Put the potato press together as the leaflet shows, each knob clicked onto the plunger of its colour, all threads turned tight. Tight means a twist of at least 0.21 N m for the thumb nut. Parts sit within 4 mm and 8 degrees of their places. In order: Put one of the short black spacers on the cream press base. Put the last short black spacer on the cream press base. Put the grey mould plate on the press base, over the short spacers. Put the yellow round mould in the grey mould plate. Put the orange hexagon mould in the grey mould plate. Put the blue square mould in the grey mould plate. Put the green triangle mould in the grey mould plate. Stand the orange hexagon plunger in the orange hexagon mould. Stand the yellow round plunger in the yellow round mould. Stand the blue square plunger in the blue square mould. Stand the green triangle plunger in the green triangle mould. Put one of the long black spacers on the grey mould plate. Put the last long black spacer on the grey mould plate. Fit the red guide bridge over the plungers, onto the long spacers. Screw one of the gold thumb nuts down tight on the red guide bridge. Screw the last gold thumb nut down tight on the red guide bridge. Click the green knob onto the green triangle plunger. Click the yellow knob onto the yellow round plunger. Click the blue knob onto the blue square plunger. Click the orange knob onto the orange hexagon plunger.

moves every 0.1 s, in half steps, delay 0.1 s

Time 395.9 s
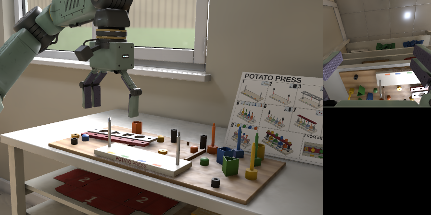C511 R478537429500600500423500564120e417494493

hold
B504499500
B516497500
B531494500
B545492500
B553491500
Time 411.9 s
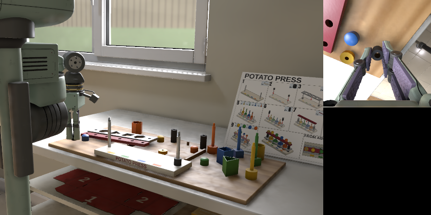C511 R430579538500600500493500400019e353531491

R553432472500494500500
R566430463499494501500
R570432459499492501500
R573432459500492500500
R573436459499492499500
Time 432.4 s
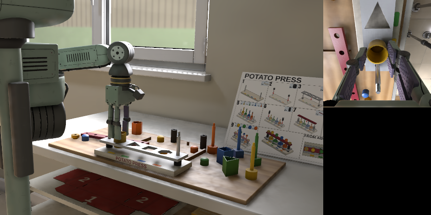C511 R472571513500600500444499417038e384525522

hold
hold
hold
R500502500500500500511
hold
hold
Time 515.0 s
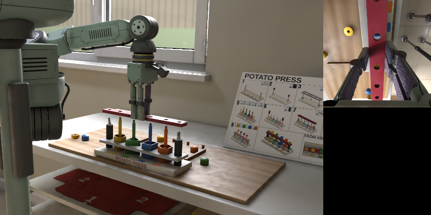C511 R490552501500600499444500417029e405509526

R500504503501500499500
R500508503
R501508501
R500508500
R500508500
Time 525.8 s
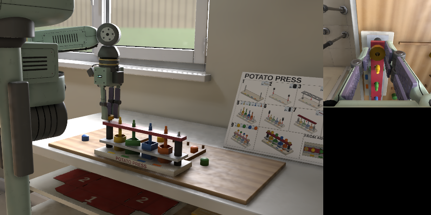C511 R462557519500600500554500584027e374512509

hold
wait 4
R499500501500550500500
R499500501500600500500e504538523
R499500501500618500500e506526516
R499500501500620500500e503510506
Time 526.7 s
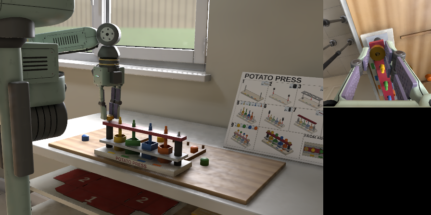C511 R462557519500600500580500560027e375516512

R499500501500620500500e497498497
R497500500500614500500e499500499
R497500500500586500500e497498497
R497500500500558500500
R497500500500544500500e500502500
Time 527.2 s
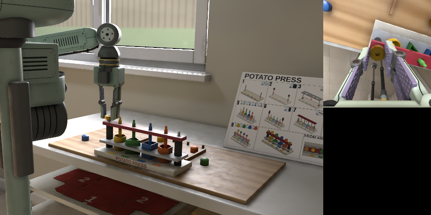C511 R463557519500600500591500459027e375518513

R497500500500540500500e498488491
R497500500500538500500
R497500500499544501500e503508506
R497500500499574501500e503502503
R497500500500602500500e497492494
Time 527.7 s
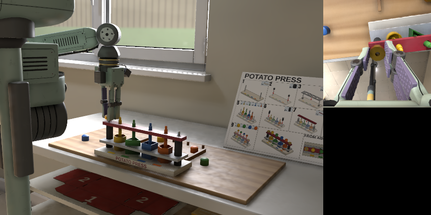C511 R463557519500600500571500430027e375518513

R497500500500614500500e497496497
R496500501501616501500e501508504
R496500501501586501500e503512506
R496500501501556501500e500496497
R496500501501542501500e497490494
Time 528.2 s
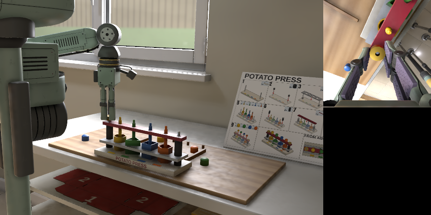C511 R463557519501600500485500401027e375519513

R496500501501540501500
R496500501501540501500e499498499
R496500501501544501500e498486491
R496500501501572501500e499494496
R496500501501602501500e500500500
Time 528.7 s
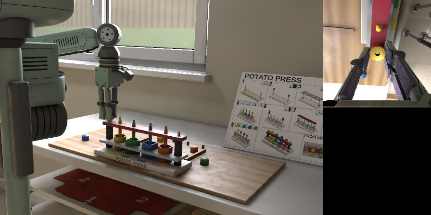C511 R463557519501600500448500415027e375518513

R496500501501614501500e500500500
R496500501501612501500e499492496
R496500501501588501500e499498499
R497500503501558501500e499502501
R497500503501542501500e496492496
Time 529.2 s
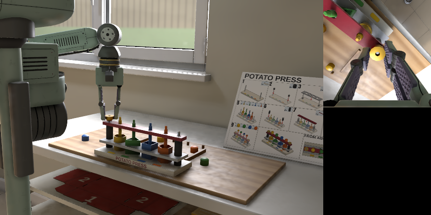C511 R463557519500600500400500492027e375518513

R497500503500538500500e496490493
R497500503500538500500
R497500503503538500500
R497500503503540500500e497498497
R497500503500540500500e495486491
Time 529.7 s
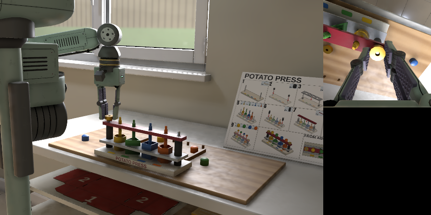C511 R463557519500600500405500530027e375519514

R497500503500538500500
R497500503500538500500
R497500503500540500500e500504500
R497500503500544500500e495488491
R497500503500572500500
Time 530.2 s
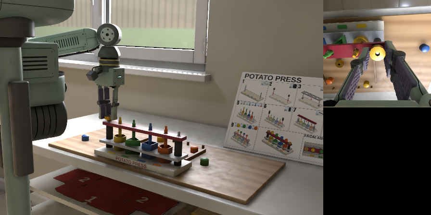C511 R463557519500600500425500566027e375518513

R497500503500594500500e510542523
R497500503500564500500
R497500503500524500500
hold
hold
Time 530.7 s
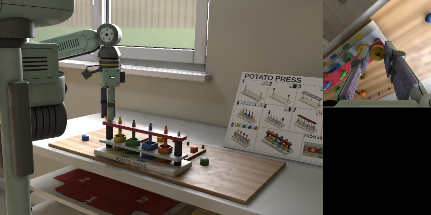C511 R463557519500600500467500594027e377524517

R500500500500500500500
hold
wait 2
R499500501500448500510
R497500503500398500507e482444465
R499500501500382500500
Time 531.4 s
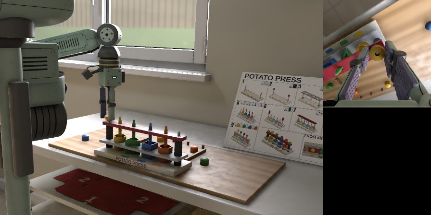C511 R462557519500600500444500583032e376522516

R500500500500382500500e490430456
R501500501500378500500e495452470
R500498503500380500500e498486491
R500500500500380500500e499504501
R500500500500382500500e497498497
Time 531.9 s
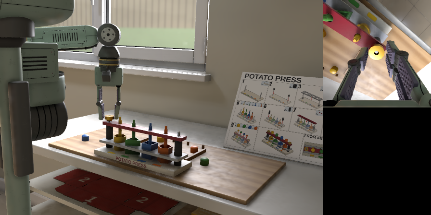C511 R462557520500600500401500486034e374509507

R500500500500380500500e499496496
R500500500500382500500e499502501
R500500500500378500500e500510506
R500500500500380500500e500500500
R500500500500378500500e499494496
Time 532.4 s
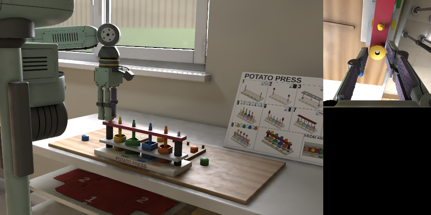C511 R462557519500600500470500405034e374509507

R500500500500380500500e497500500
R499500501500378500500e498508504
R500500500500382500500e499504501
R499500499500382500500e500500500
R499500499500380500500e500500500
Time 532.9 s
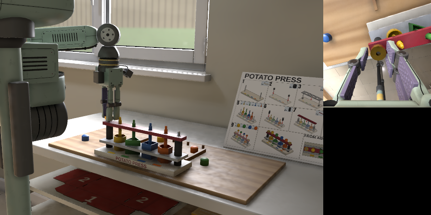C511 R462557519500600500572500431034e374509507

R500500500500378500500e500496497
R500500500500380500500e501498499
R500500500500378500500e500504503
R500500500500378500500e500508506
R500500500500380500500e501496499
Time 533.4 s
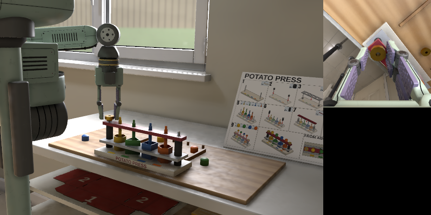C511 R462557519500600500593500535034e373509507

R501500499500398500486e501500501
R500500500500478500500e503530519
R500500500500570500500
R500500500500610500500e507542526
R499500499499622501500e503524516
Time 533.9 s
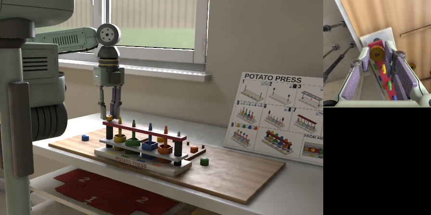C511 R462557520500600500586500552027e374515511

R499500499499622501500e500508506
R497500500500614500500e497498497
R500500500500454500490e499498499
hold
hold
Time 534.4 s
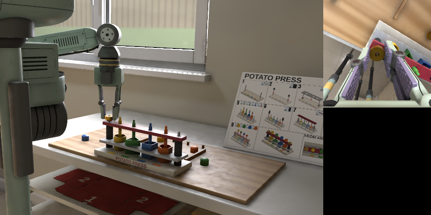C511 R463557520500600500600500504027e375518513

hold
hold
R500500500500548500500e499498499
R500500500500594500500e497496497
R499500501500612500500e500500500
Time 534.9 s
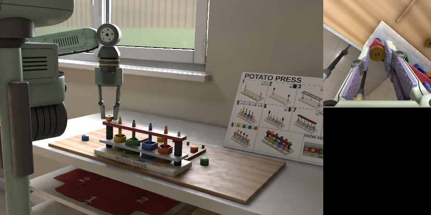C511 R463557520500600500600500495027e375518513

R499500501500612500500e500502500
R499500501501612501500e500494497
R499500501501612501500e496492496
R497500503500612500500e500506503
R497500503501604501500e499504501
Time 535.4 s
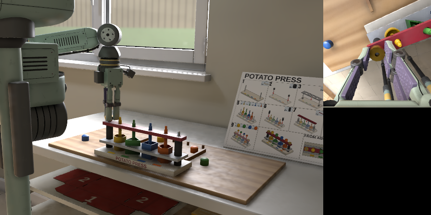C511 R463557519500600500546500411027e375517512

R497500503503580500500e499500499
R497500503501554501500
R496500504501540501500e499498499
R496500504503536500500e495490491
R496500504503536500500
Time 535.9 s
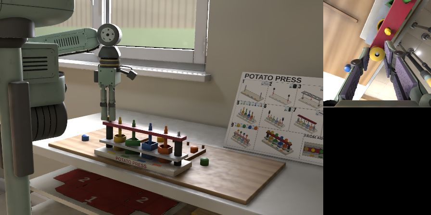C511 R463557519501600500486500401027e375518513

R497500505501540501500e500504503
R497500505501566501500e499498499
R497500505503590500500e496490493
R497500505503578500500e497492494
R497500505503554500500
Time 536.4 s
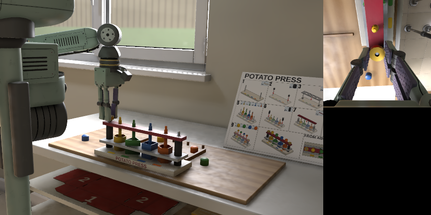C511 R463558519500600499433500425027e375517513

R497500505503540500500
R498500507503538500500e499504501
R498500507503536500500e495488491
R498500507503540500500e497496497
R498500507501566499500e499500499
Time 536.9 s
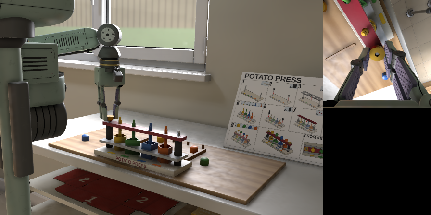C511 R463558519500600499410500456027e375517513

R498500507501594499500e496496496
R500500506504608499500e497498497
R500500506504606499500e499500499
R501500507501580499500e500508503
R501500507501552499500
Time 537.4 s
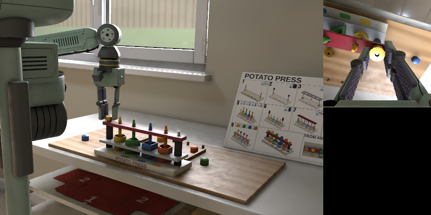C511 R463558519500600500408500540027e375517513

R501500507501540499500e499504501
R503500506501536499500e496488493
R503500506501536499500
R503500506501542499500e502516509
R503500506501566499500e498514507
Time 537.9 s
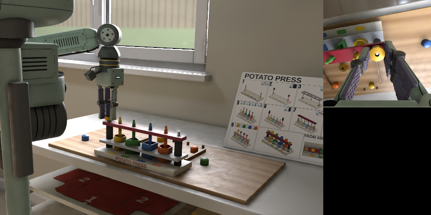C511 R462558519499600499430500572027e375518513

R501500504501588499500e500512506
R501500504501562499500
hold
R503500503
hold
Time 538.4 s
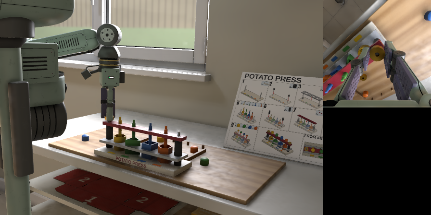C511 R462558519499600500471500596027e376521515

R500500500500500500500
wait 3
R501500501501450499510
R503500503501400499507e488442465
R504500504501380499500
R503500503499380499500e495452470
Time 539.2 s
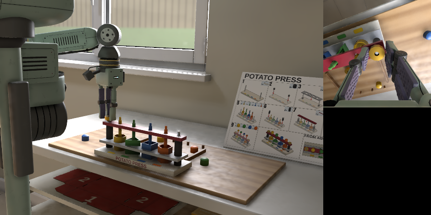C511 R463558519500600501423500564034e374512509

R500500500499378499500e496482487
R499500501500382500500e496492493
R500500500500380500500e499496496
R500500500500380500500e500504503
R500500500500380500500e500510506
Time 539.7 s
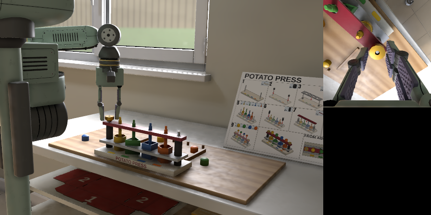C511 R463558520500600500405500469034e374508507

R500500500500380500500e499498499
R500500500500382500500e497496497
R500500500500378500500e497500500
R500500500499378499500e499504501
R500500500500378500500e499504501
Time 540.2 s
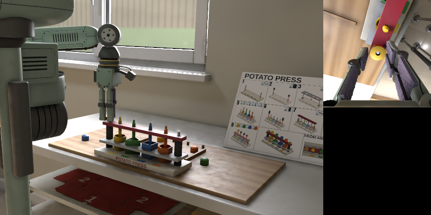C511 R463558520500600500487500401034e374509507

R499500501500380500500e500506503
R500500500500380500500e499496496
R500500500500382500500e499494496
R499500499500378500500e500504503
R500500500500382500500e499502501
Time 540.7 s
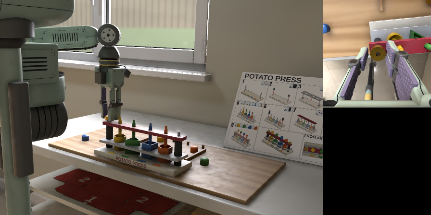C511 R463558520500600500584500446034e374509507

R500500500500382500500e500496497
R500500500500380500500e499498499
R500500500499378499500e499502501
R500500500499382499500e499504501
R500500500500396500486e501506504
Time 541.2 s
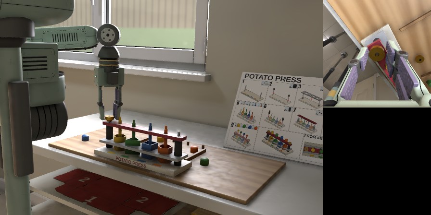C511 R463558520501600500580499560034e373509507

R501500499500478500500e505530520
R500500500500568500500
R500500503500610500500e508550530
R500500503500622500500e506524516
R500500503501624499500e503510506
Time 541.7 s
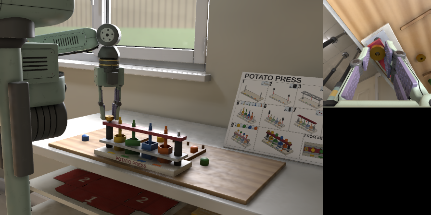C511 R462558519500600500598500518027e375518513

R500500503501624499500e500500500
R500500503501620499490e500492494
R500500503501622499500e497500497
R500500503501620499500e503508503
R500500503500624500500e500504503
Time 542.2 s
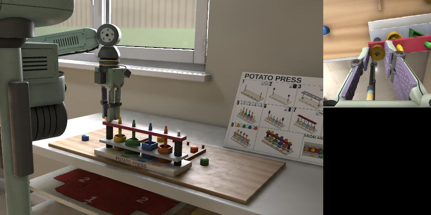C511 R463558519500600500567500426027e375518513

R500500503501624501500e499494499
R500500503501616499500e500502500
R499500501501588499500e499502499
R499500501503558500500e497492494
R500500503501546501500
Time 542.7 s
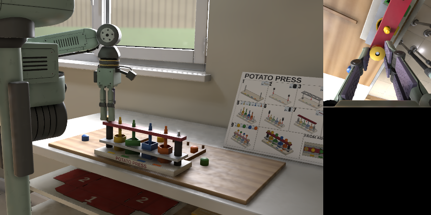C511 R463558519501600500478500402027e375518513

R500500503501542501500e499500501
R498500504503540500500e493486490
R498500504501546499500
R498500504503574500500e500502500
R500500503503602500500e501502501
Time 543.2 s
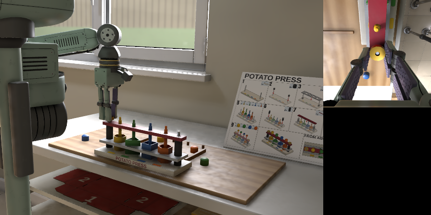C511 R463558519501600499440500420027e375518513

R500500503503618500500e500500500
R498500504503616500500e497496497
R498500504501588499500e497504500
R498500504501560499500e499506501
R498500504501544499500e497494494
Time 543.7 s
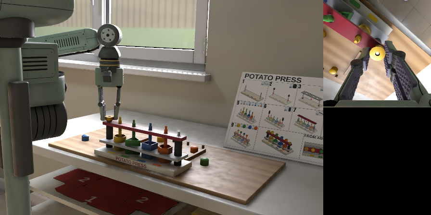C511 R463558519500600499400500500027e375518513

R498500504501540499500e496492493
R498500504501540499500
R498500504501546499500e498512504
R498500504501574499500e499502499
R498500504501598499500e496492493
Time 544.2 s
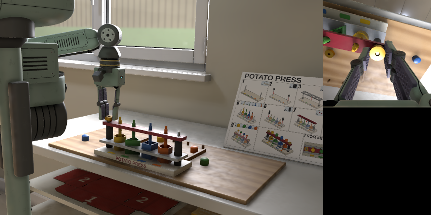C511 R463558519500600499409500542027e375519514

R498500504501584499500e496502498
R500500503501560499500
R501500504501544499500
R501500504501540499500
R501500504501540499500
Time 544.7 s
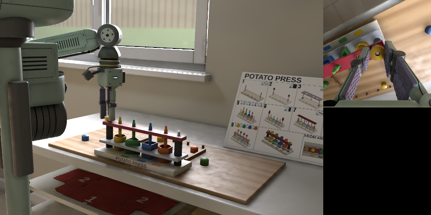C511 R463558519500600500451500587027e376521515

R501500504501538499500
R501500504501524499500
hold
hold
R500500500500500500500
